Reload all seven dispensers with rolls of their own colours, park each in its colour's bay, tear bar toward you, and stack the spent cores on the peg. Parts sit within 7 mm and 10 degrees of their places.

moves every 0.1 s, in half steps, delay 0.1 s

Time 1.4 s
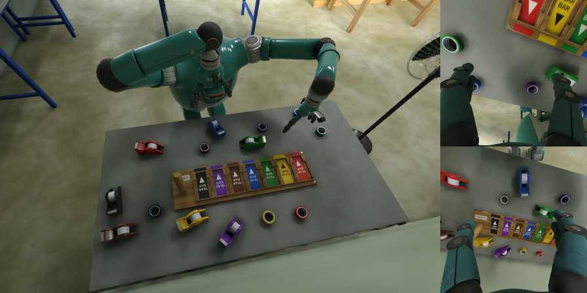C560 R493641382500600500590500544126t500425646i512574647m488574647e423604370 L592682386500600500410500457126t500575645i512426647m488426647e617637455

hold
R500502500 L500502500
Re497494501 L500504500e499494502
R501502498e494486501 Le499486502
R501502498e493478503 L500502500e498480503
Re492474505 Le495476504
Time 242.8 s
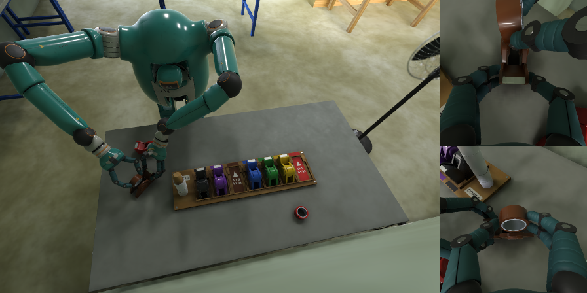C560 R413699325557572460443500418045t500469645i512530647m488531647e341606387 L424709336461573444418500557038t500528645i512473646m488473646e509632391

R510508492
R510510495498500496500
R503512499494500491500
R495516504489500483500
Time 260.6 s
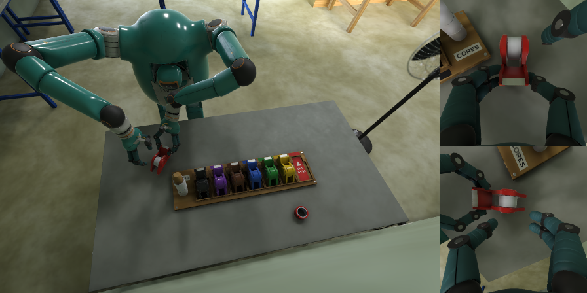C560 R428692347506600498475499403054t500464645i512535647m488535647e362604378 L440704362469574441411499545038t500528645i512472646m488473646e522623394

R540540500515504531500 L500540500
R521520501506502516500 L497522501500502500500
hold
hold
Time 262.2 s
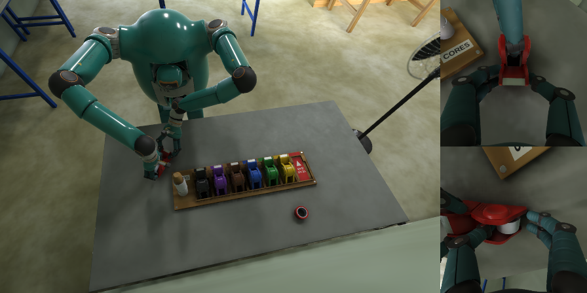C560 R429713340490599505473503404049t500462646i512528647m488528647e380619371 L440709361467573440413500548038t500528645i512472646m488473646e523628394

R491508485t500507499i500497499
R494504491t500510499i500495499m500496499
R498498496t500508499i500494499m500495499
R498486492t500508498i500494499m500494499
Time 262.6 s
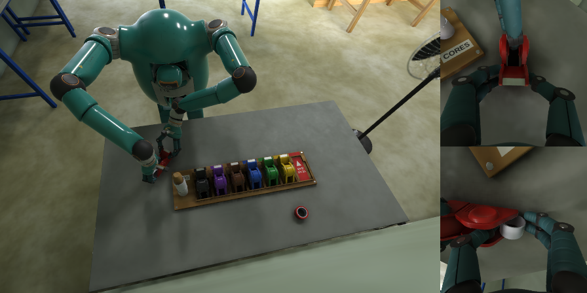C560 R428714338490599505473502404039t500469645i512524646m488526646e379620371 L440709361467573440413500548038t500528645i512472646m488473646e523628394

R494470487t500508498i500494499m500491499
R493448486t500509498i500495499m500490498
R494436487t500507499m500490498
R495440490t500502500i500502501m500494499
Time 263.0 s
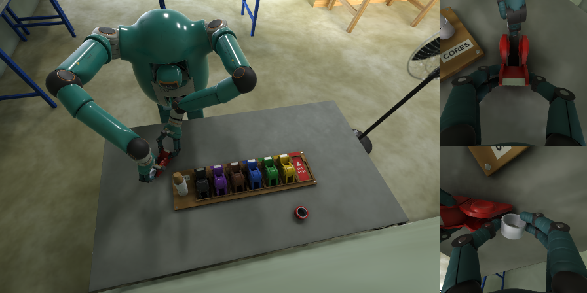C560 R427706335490599505473502404033t500472644i512518645m488526646e378617372 L440709361467573440413500548038t500528645i512472646m488473646e523628394

R495452492t500501500m500495499
R498472496t500501500i500504501
hold
L502504501
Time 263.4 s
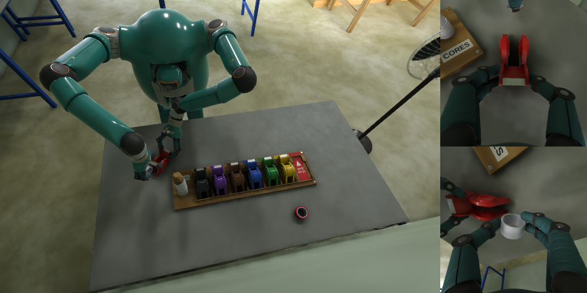C560 R426698334490599505473502404036t500470645i512520646m488526646e376612373 L440709362467573440413500548038t500528645i512472646m488473646e523628394

hold
R500496500498500499500
R503478499495500490500
R504454498490500479500
R504420498482498465500e420452532
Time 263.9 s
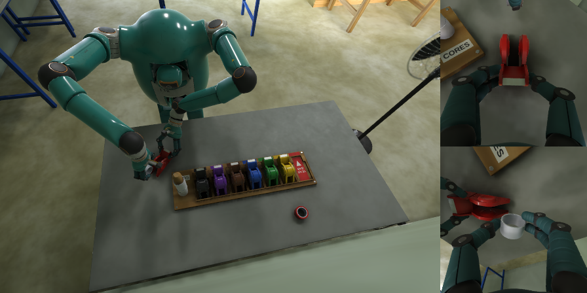C560 R426694333496600502473501404036t500470645i512521646m488525646e371609375 L440709362467573440413500549038t500528645i512472646m488473646e523628394

R504392498476498453500e397448545
R506378499473498447500e389462554
R509378497472498444500e394480557
R520380491470498440500e407494554
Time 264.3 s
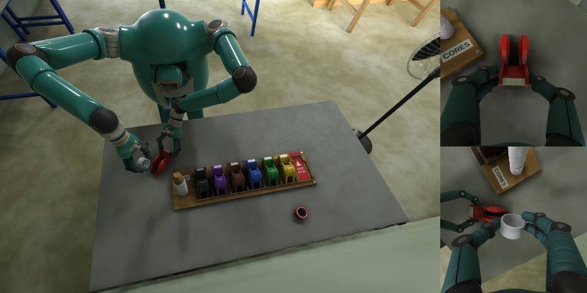C560 R429671333531594484473492404036t500470645i512521646m488525646e348601386 L440709362467573440413500549038t500528645i512472646m488473646e523628394

R534396484469498437500i500499500m500495499e429512540
R563428469468500436500t500503499
R585464460468500439500
R582492465475500450500
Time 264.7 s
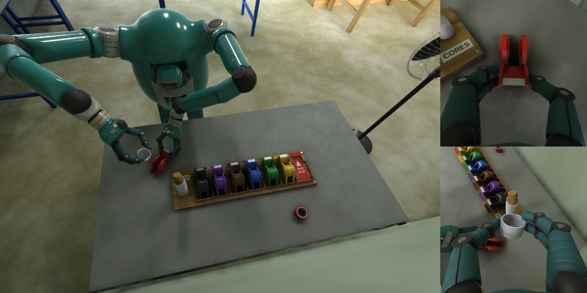C560 R440651327569564465468483407036t500470645i512521646m488525646e340605389 L440709362467573440413500549038t500528645i512472646m488473646e523628394

R566508471481500464500
R554514475485500471500e536510473
R552518479487498472500e551484476
R546524480486498474500t500502500i500501500
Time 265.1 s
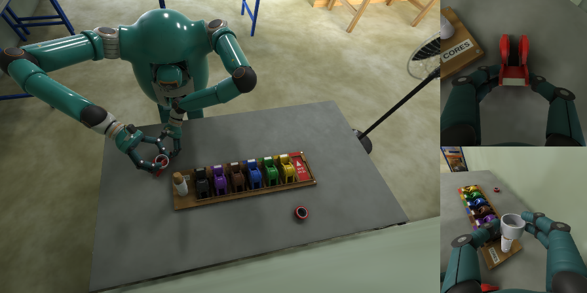C560 R453651322582540459464480409036t500470645i512520646m488525646e344609384 L440709362467573440413500549038t500528645i512472646m488473646e523628394

R535532482486500477500
R517522485491502485500
hold
hold
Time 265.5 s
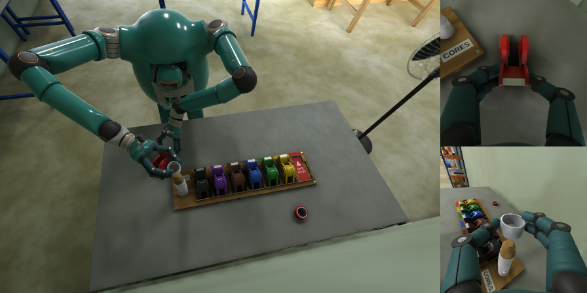C560 R461656318587523457461478411037t500470645i512521646m488525646e354608380 L440709362467573440413500549038t500528645i512472646m488473646e523628394

R500500500
hold
R500518500
R498534499
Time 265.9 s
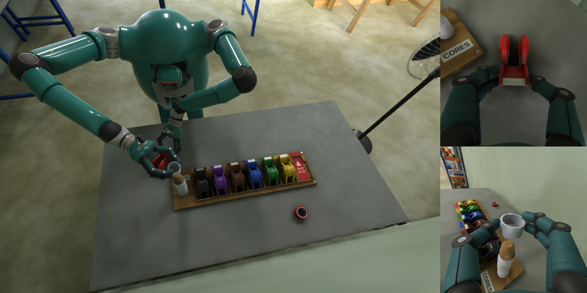C560 R461656318587522456461478411037t500469645i512521646m488525646e354609380 L440709362467573440413500549038t500528645i512472646m488473646e523628394

R497546498
R498550499
R500548500
R500540500e513516492
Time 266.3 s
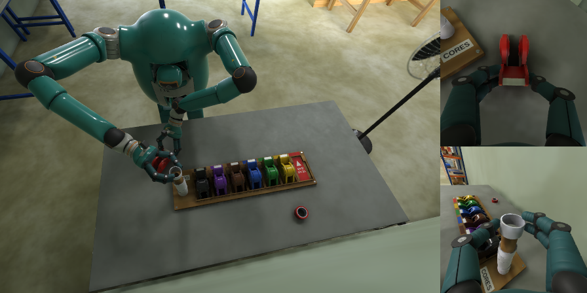C560 R461667318587522456461478411037t500469645i512521646m488525646e356615377 L440709362467573440413500549038t500528645i512472646m488473646e523628394

R498538499
R501536498m500497499
R499536497t500501500m500499500
R500530500t500499500i500501500m500501500
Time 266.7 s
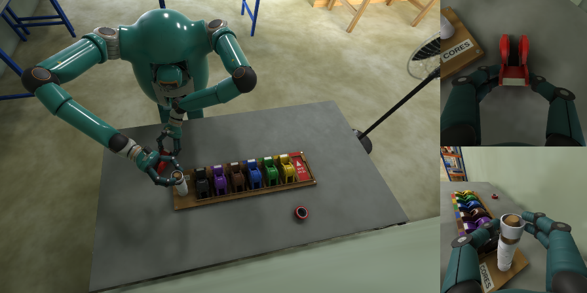C560 R461674318587522457461478411037t500469645i512521646m488525646e357618376 L440709362467573440413500549038t500528645i512472646m488473646e523628394

R500520500t500498500i500502500m500502500
Rt500496500i500504500m500503500
Rt500495500i500504500m500504500
Rt500495500i500511500m500508500
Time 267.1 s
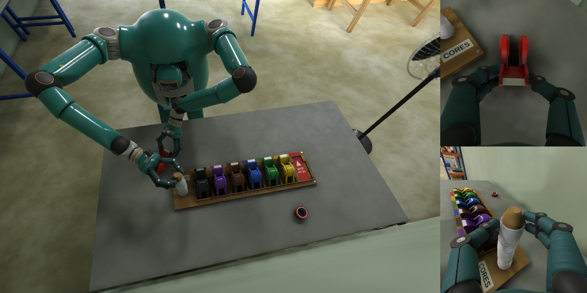C560 R461678318587522456461478411042t500467645i512524646m488527646e358621375 L440709362467573440413500549038t500528645i512472646m488473646e523628394

Rt500498500
hold
R497500501 L500500500
R483496508 L500482500
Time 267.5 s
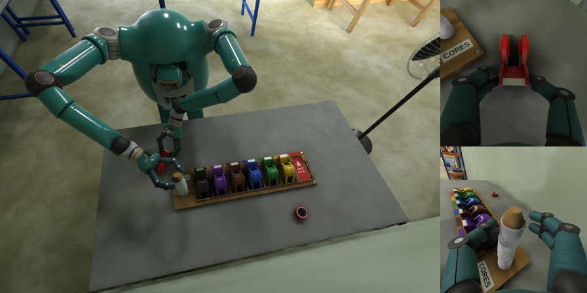C560 R461678318587522457461478411053t500464645i512534646m488534646e358621375 L440709362467573440413500549038t500528645i512472646m488473646e523628394

R466488516i500501501 L500456500e502458504
R453478522504504498500 L500422500e505430510
R445474522510508495500t500497500i500504500m500504500 L500402500e507416519
R454466508522514488500t500493500i500507500m500508500 L500410500e506424520
